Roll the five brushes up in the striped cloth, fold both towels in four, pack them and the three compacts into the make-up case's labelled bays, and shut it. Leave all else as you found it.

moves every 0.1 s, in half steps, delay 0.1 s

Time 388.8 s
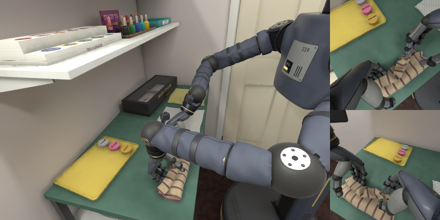C530 R504619389506585447403518519027t515526624i521567625m504568625r487568621l472570609e556567485 L499625360562578500573442464063t515492624i521415625m504415626r488414622l473412609e552565306

hold
L501500499503500503500t500491500i500509500m500509500r500508500l500508500
L504500499503498506500t500487500i500513500m500512500r500512500l500511500
L506500497504498507500t500488500i500513500m500512500r500512500l500510500
L506500497506498506500t500489500i500512500m500513499r500512500l500509499
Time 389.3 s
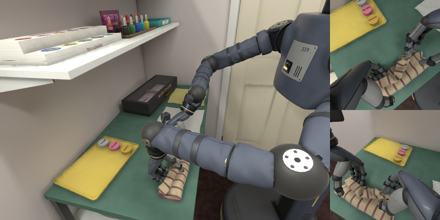C530 R504619389506585447403518519027t515526624i521567625m504568625r487568621l472570609e556567485 L500625360560580501574444463044t515483624i521424625m504424626r488423622l473421610e554565304

L504500496506498506500t500491500i500504500m500506500r500505500l500510500
L504500496504498507500t500492500i500504500m500505500r500505500l500504500
L504498496504498507500t500497500i500503500m500503500r500504500l500504500
L504496496504498507500t500501500i499500500m500501500r500506500l500504500
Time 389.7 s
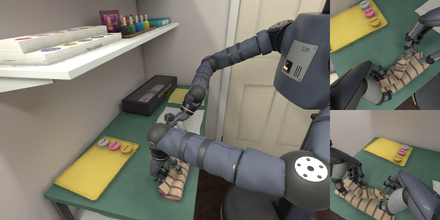C530 R504619389506585447403518519027t515526624i521567625m504568625r487568621l472570609e556567484 L500625360557582505577449462027t515474624i521431625m504432625r488430622l473430609e556566301

L503496497506498506500t500495499i500503500m500503500r500507500l500507500
L501496499506498506500t500499500i500501500m500501500r500501500l500501500
L501496499506498506500t500495499i500503499r500503500l500503500
L501496499504498507500t500501500i500501500r500497500l500497500
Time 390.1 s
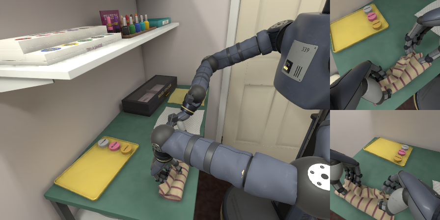C530 R504619389506585447403518519027t515526624i521567625m504568625r487568621l472570609e556567484 L501625359553584509580454462021t515471624i521434625m504435625r488437622l472435609e559566298

L503496497504498507500
L503494497504496507500t500502501i500499501
L504496496506496506500
L506496494506498506500
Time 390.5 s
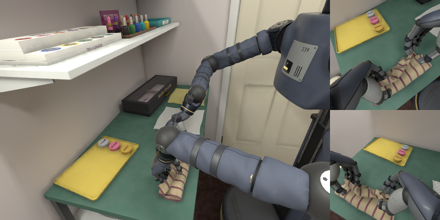C530 R504619389506585447403518519027t515526624i521567625m504568625r487568621l472570609e556567484 L501624359548587512583459462021t515471624i521435625m504435625r488434622l472433609e561566295

L508500494504498507500
L508504497503498506500
hold
L500502500501500501500
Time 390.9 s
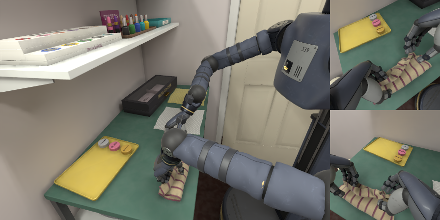C530 R504619389506585447403518519027t515526624i521567625m504568625r487568621l472570609e556567484 L502624358544588516585464462022t515472625i521434626m504435625r488434622l472432609e565567291

hold
hold
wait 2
L497500503t500494500i500506500m500505500r500505500l500505500
L494502503
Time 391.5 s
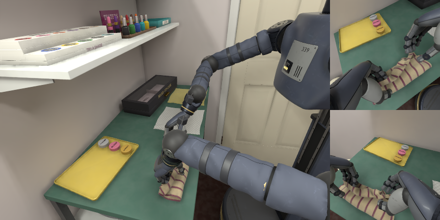C530 R504619389506585447403518519027t515526624i521567625m504568625r487568621l472570609e556567484 L502624358544588517586465462022t515472625i521435626m504435625r488434622l472432609e565567291

L494504503t500494500i500506500m500505500r500506500l500506500
L494502503t500495500i500507500m500505500r500506500l500506500
L494502503t500495500i500506500m500505500r500506500l500506500
L494502503t500495500i500507500m500505500r500506500l500506500
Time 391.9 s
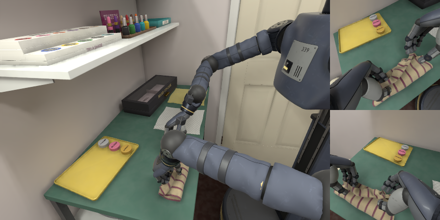C530 R504619389506585447403518519027t515526624i521567625m504568625r487568621l472570609e556567484 L501625359544588517585465462008t515465625i521443626m504442625r487442622l472440609e564567293

L494502503t500495500i500507499m500505500r500506500l500506500
Lt500495500i500507499m500505500r500506500l500506500
Lt500493500i500506499m500506500r500506500l501506500
Lt500492499i500506498m500506499r500505499
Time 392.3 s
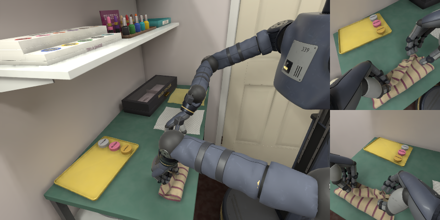C530 R504619389506585447403518519027t515526624i521567625m504568625r487568621l472570609e556567484 L500625359544588516585465462000t515461625i521448626m504447626r487448622l472446610e563567293

Lt500493499i499504499m501502499
Lt501486496i499509497m501506498
Lt502476492i498512495m501507497
Lt503471489i498515494m501509496
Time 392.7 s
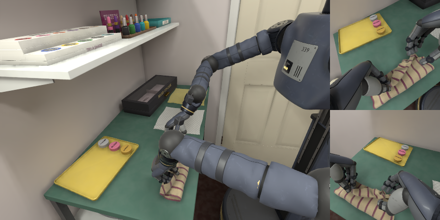C530 R504619389506585447403518519027t515526624i521567625m504568625r487568621l472570609e556567484 L500625359544588516585465462000t515461626i522449626m504450626r487453621l473450610e563567293

L500500500
hold
Lm500508496
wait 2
R494500500503498497500t500491500i500509500m500509500r500509500l501509500 L500498500503498503500
R487500499503496492500t500483500i500518500m500516500r500513501l500518500 L500498500504496507500
R479500496503494489500t500482500i500519500m500516500r500518500l500516501 L500498497507496510500
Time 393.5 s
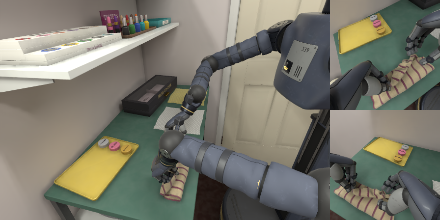C530 R504619389507585448404519518029t515525624i521569625m504569625r487569621l472571609e555567484 L500625359543589517586466462000t514461626i521449626m504450626r487453621l473451610e564568293

R475500494504492484500m500512500r500513500l501510500 L503498497509496511500
R475502492506492483500l501502500 L503498497507494513500
R477502492506494483500l501502499 L500498497509494514500
R480504492506494483500 L500498497509494514500
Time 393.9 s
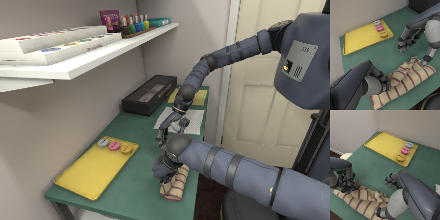C530 R499620388519585451405529514064t515507624i521587625m504586625r487587622l473587610e552564479 L500625359535591523590475464000t514461626i521449626m504450626r487453621l473451610e568568289

R483506489506494483500l499504499 L501498499509494514500
R487506487504494484500 L503498500509494511500
R491506486504494484500 L501498499509494511500
R491510486506494483500 L500498497507494513500
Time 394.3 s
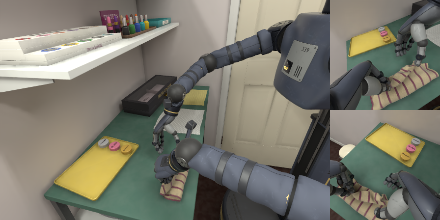C530 R496621385532584455409540511066t515507624i521587625m504587625r487588622l473588609e549562471 L500625359525592530593486466000t514461626i521449626m504450626r487453621l473451610e573569286

R491514483504494482500 L501498499507494513500
R493516484506494483500 L501498499509496511500
R496514487506496486500 L501498499507496510500
R496510490504498490500 L501498499504496507500
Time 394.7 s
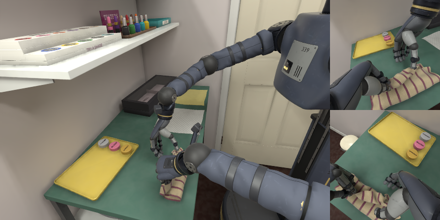C530 R495624382545580460415552508066t515507624i521587625m504587625r487588622l472590609e548561461 L499624359515592536595496469000t514461626i521449626m504450626r487453621l473451610e577570283

R497506494501498493500 L501500499503498503500
L501500501501500501500
R500502500
hold
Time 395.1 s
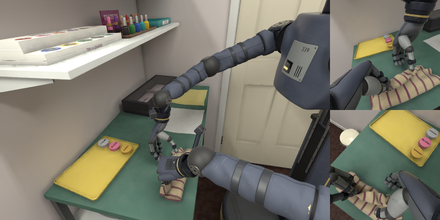C530 R494625381550578462418557508066t515507624i521587625m504587625r487588622l472590609e547561455 L499624359512591539596500471000t514461626i521449626m504450626r487453621l473451610e579570282

L500500500
R501500499
R503504492501500499500
R506508483
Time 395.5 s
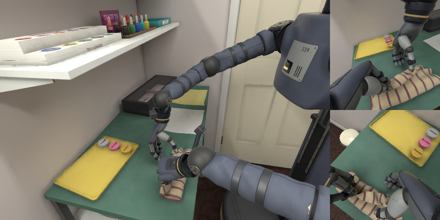C530 R495625381550578462418556508066t515507624i521587625m504587625r487588622l472590609e547561455 L499624358512591539596500471000t514461626i521449626m504450626r487453621l473451610e579570282

R507510479503500497500
R506510477504500499500
R506510477504500499500
R508508480
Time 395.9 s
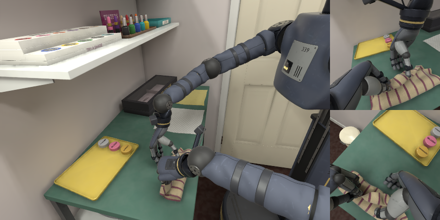C530 R496627376551578464419558509066t515507624i521587625m504587625r487588622l472590609e548561449 L499624358512591539596500471000t514461626i521449626m504450626r487453621l473451610e579570282

R511506486e500496492
R514502491500500500500
R517498494
R520500494
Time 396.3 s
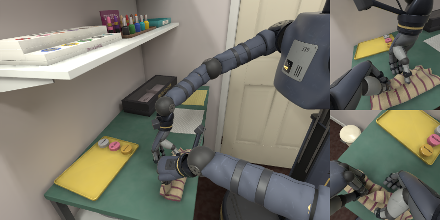C530 R498628373551578464419558510066t515507624i521587625m504587625r487588622l472590609e548561447 L499624359512591539596500471000t514461626i521449626m504450626r487453621l473451610e579570282

R517500494
R517498494
R513494499
R510490501
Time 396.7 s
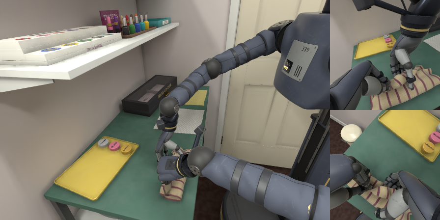C530 R502628372551578464419558510066t515507624i521587625m504587625r487588622l472590609e548562449 L499624359512591539596500471000t514461626i521449626m504450626r487453621l473451610e579570282

R506486503
R506486503
R506488506
R507490507501500501500
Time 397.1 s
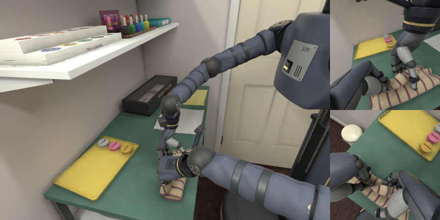C530 R503626373551578464419558510066t515507624i521587625m504587625r487588622l472590609e548561451 L499624359512591539596500471000t514461626i521449626m504450626r487453621l473451610e579570282

R507490510
R507492510
R507492510500500503500
R509492508
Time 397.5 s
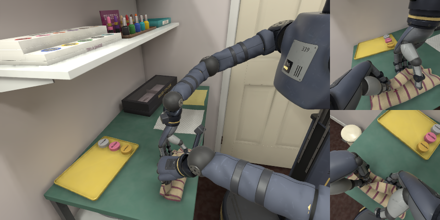C530 R505624375551579465419557510066t515507624i521587625m504587625r487588622l472590609e547561455 L499624359512591539596500471000t514461626i521449626m504450626r487453621l473451610e579570282

R509492508500502503500
R507492510
R507494510501500501500
R506494508501500501500
